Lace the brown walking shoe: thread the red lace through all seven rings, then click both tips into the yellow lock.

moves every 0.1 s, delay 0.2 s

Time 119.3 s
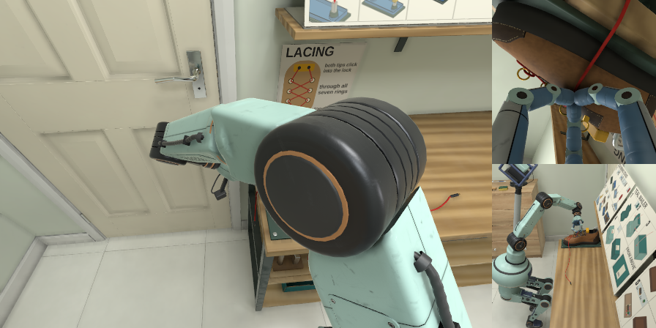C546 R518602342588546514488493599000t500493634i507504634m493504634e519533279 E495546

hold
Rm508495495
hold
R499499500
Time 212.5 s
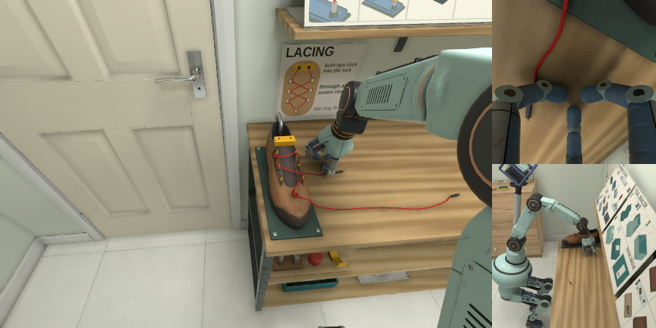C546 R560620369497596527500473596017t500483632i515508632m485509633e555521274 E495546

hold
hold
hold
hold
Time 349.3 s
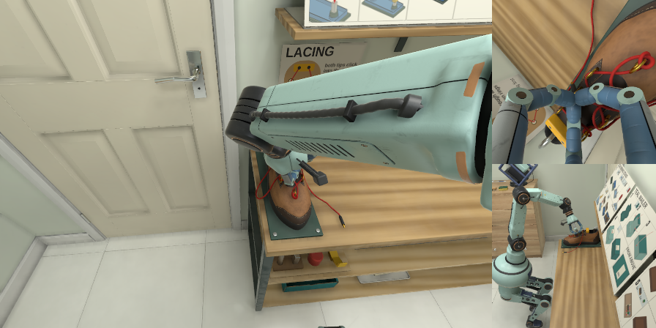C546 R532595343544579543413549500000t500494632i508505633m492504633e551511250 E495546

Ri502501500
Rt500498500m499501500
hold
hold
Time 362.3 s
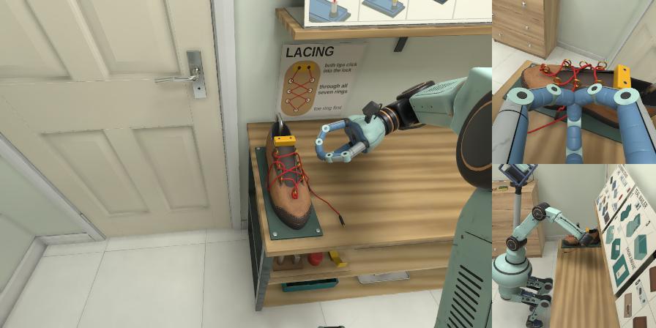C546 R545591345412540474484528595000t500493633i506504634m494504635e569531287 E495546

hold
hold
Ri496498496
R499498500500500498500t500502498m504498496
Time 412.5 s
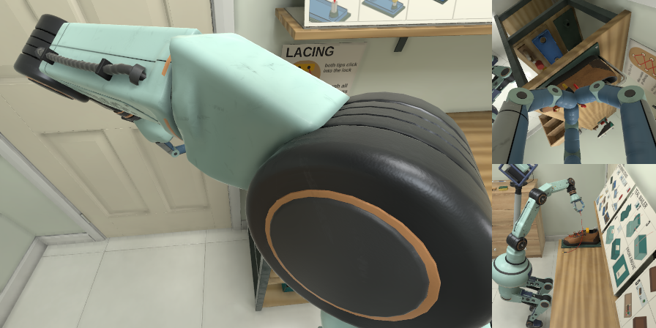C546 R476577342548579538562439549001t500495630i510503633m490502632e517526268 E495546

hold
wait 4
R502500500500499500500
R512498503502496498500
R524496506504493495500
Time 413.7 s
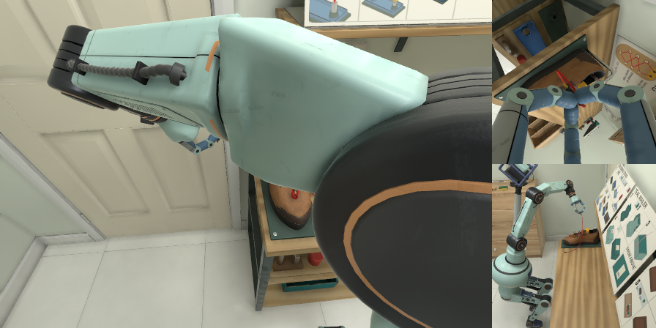C546 R488575345550572548551431551001t500495630i510504633m490502632e525521265 E495546

R539501513504490494500
R530505511502493497500
R526508511501494499500
R525510512501494499500t500506496i487493490
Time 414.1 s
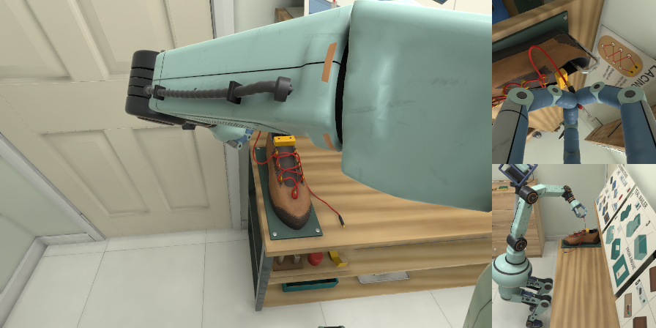C546 R506574352549563560535423553001t500495630i509504633m490501632e539515259 E495546

R525510512500495500500m514498492
R524510511500495500500
R520509509500496500500i487492490
R514506507500497500500m514497491
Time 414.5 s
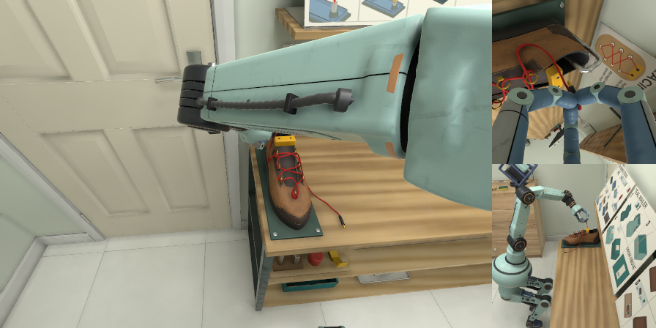C546 R517578357544562565530422555001t500495630i509505633m490501632e545513255 E495546

R507503504
hold
hold
hold
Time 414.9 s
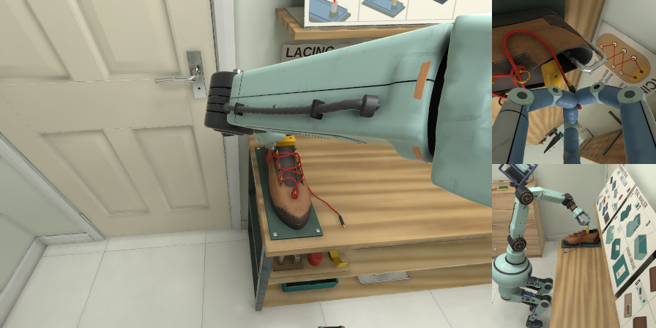C546 R522581360542562566528422556001t500495631i509505633m490501632e548512254 E495546

hold
R496496494498496502500
R493491488494492505500
R492486483491488508500
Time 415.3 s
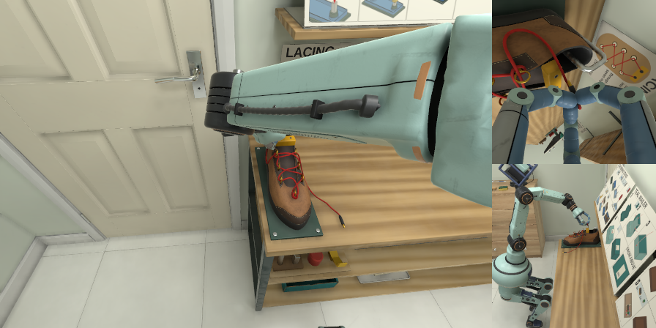C546 R522580359541563566527422557001t500495631i509505633m490501632e548512254 E495546

R495486483488485509500
R511489489485481507500
R527493498484478504500
R535495503484477503500
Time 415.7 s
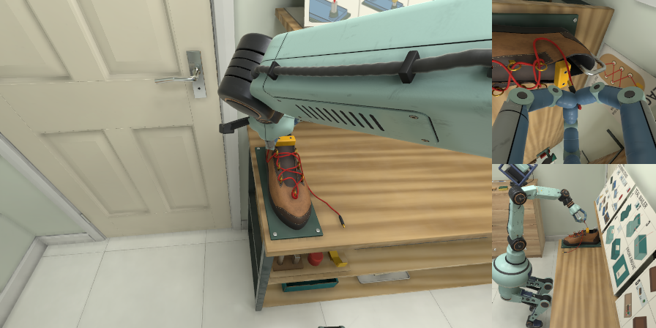C546 R519575352521576562522435572001t500495631i509505633m490501632e554509245 E495546

R536499505484477501500
R534505504485477499500
R533513503485476496500i487493490
R530518502485477494500
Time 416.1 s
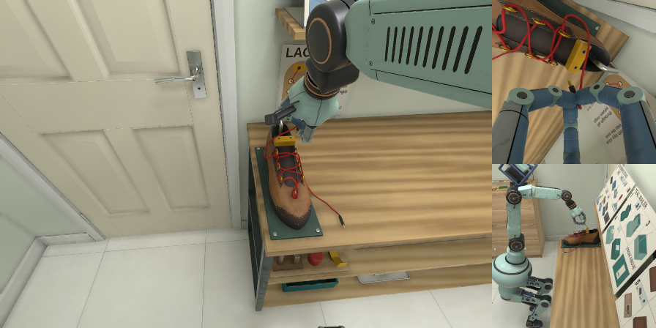C546 R534575353501589546497454589000t500495631i509505633m490500632e555508240 E495546

R528521502485478492500
R517514501491486494500
hold
R500500499
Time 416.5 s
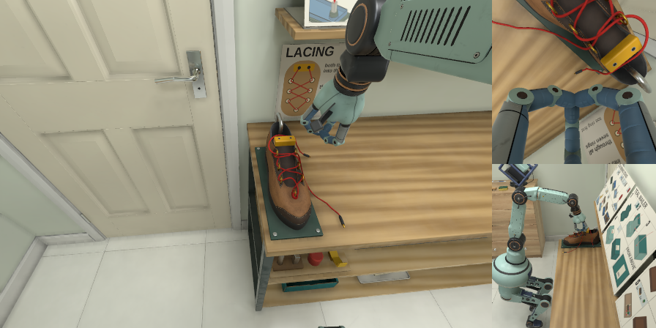C546 R547583354497597525464475590000t500495631i506504632m492502632e552510249 E495546

Ri490494492m512496492
Rt500502499i496497497m506500497
Rt500499500i499499499m503502499
hold
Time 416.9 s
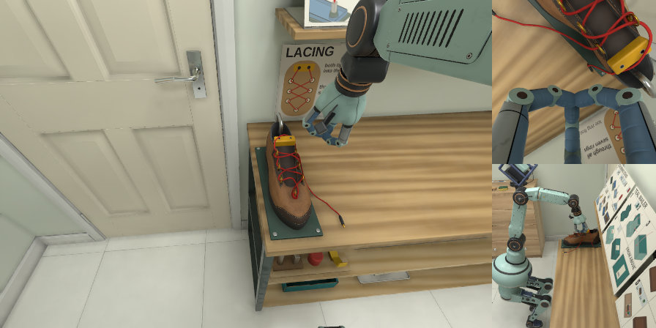C546 R547583354498597525463476590000t500495631i506504632m492502632e552511251 E495546

Rt500499500i499499499m503501499
hold
hold
hold
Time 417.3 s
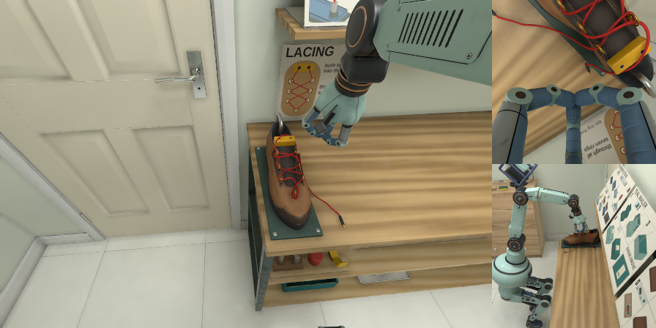C546 R547583354498597525463476590000t500494631i507505632m492504632e552511251 E495546

hold
hold
Ri498499498
Rt500501500
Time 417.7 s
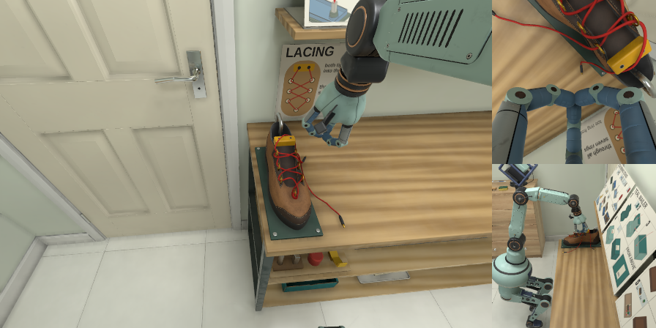C546 R547583354498597525463476590000t500493631i507504632m492504632e552511251 E495546

hold
hold
hold
hold
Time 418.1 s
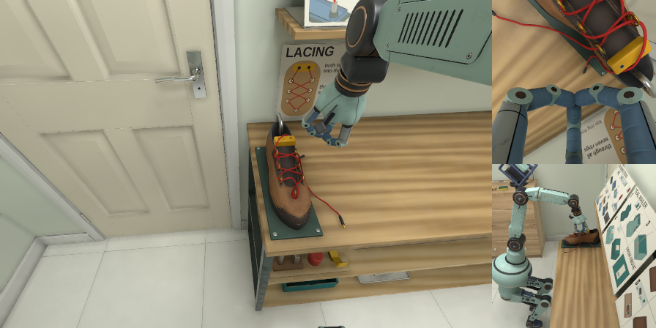C546 R547583354498597525463476590000t500494631i508505632m492505632e552511251 E495546

Rm503499499
hold
hold
Rm503498498
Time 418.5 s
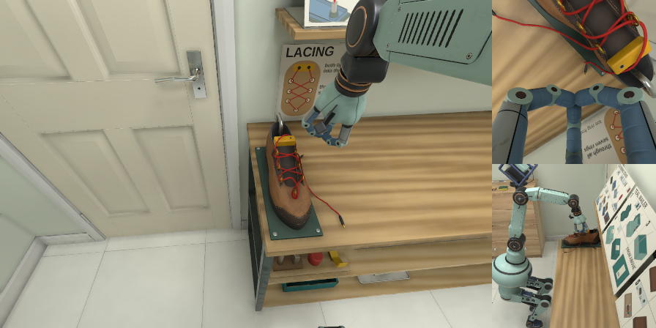C546 R547583354498597525463476590000t500494631i508505632m492505633e552511251 E495546

Ri497499499
hold
R502503501500496499500t500499500i498499499m501499498
R504508502499489498500t500495500i502501499m498502499
R507514503499482496500t500490501i506504500m494504500
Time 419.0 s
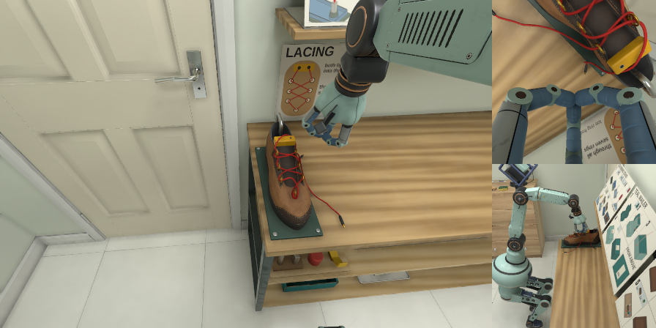C546 R547583354498597525462476589000t500494632i507505633m492504633e552511251 E495546

R509519504499477495500t500490501i507504500m493504500
R510520504499474494500
R511521505499474494500
R510521505499474494500
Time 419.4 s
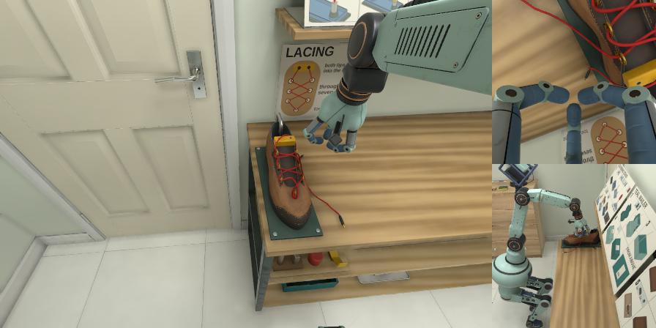C546 R550590355497597522437481575014t500484632i513508632m487507632e552512254 E495546

R509521505498473494500
R508521507498474494500t500501500
R505521510498474495500
R500521514497474496500
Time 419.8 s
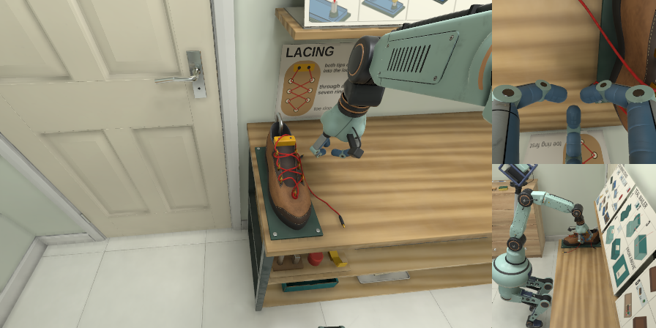C546 R555599357497598519411489544018t500482633i514509632m485508632e553514260 E495546

R494521519496474497500
R489521523495474498500
R486521525494475498500
R487518523495479499500
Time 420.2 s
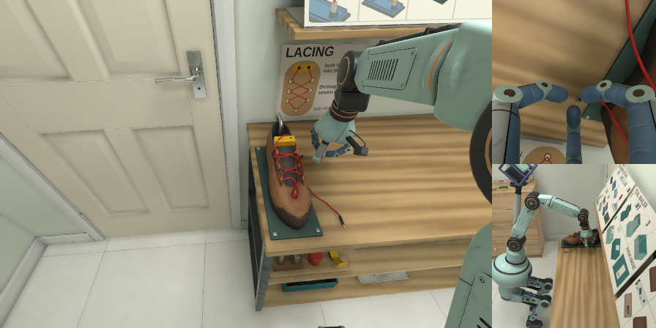C546 R554608364496599512400496507018t500483632i514509632m485508632e553519271 E495546

R489514519496484499500
R493509511498490499500
R497504504499496500500
hold
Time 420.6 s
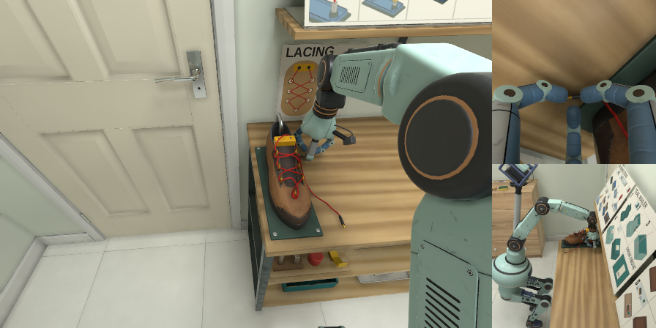C546 R548615372497600503402497478018t500483632i514509632m485508632e552529285 E495546

hold
R499501500
R495504502501501500500
R492509503501503500500
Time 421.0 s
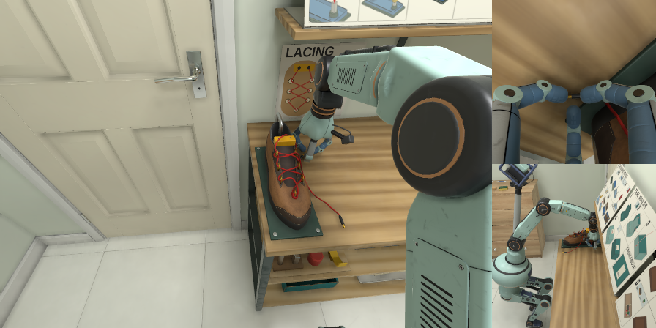C546 R548616373496600503403497477018t500483632i514509632m485508632e552530287 E495546

R493511502
R497511501
hold
R500502500
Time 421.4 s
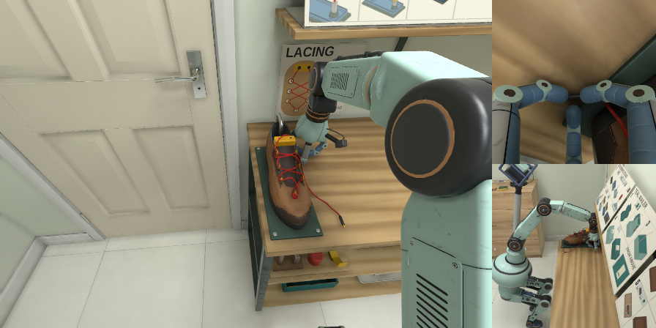C546 R545620374496600504402497479018t500483632i514509632m485508632e551531288 E495546

hold
hold
hold
hold
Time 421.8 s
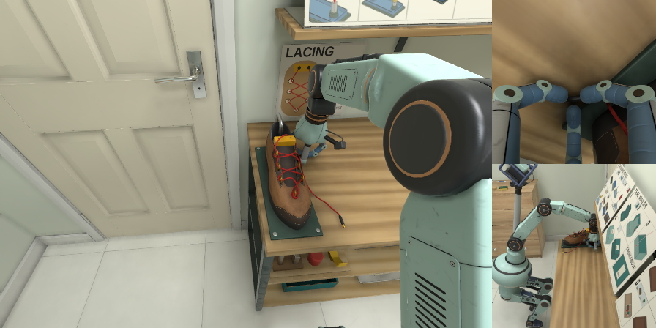C546 R545621374496600504402497479018t500483632i514509632m485508632e551531288 E495546

R500502500
R500503500
R500504500
R500504500
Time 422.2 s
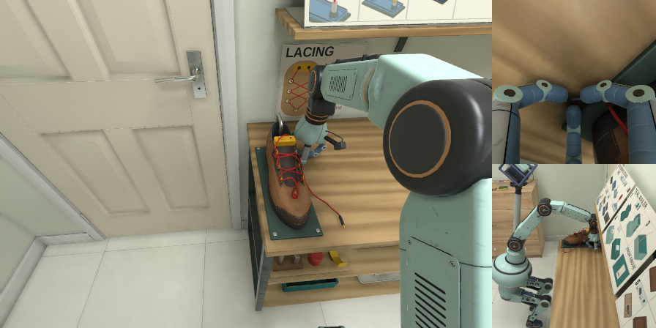C546 R545621374496600504402497479018t500483632i514509632m485508632e551531288 E495546

R500503500
R500500500m500501501
hold
hold
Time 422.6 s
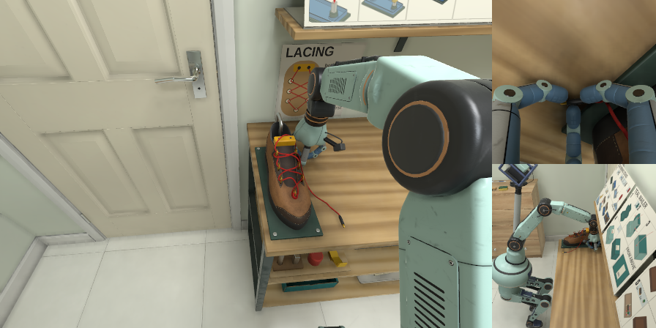C546 R545622374496600504402497479017t500483632i514508632m485508632e551532289 E495546

Rm500501501
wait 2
Rt500505500i496498500m504499500
Rm504498500
Rt500505500i496498500m505498500
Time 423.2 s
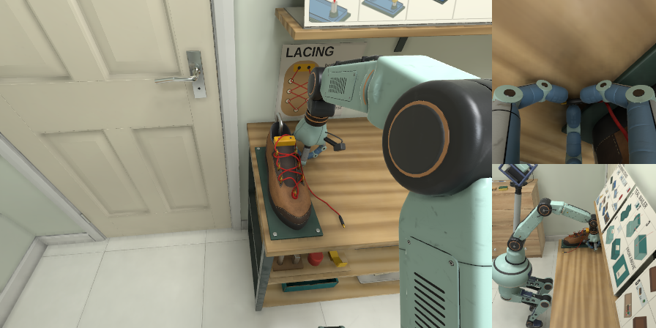C546 R545622374496600504402497479017t500483632i514508632m485508632e551532289 E495546

Rt500504500i496497500m504498500
Rt500504500i496497500m501500500
Rt500505500i495497500
Rt500505499i495498499m500500499
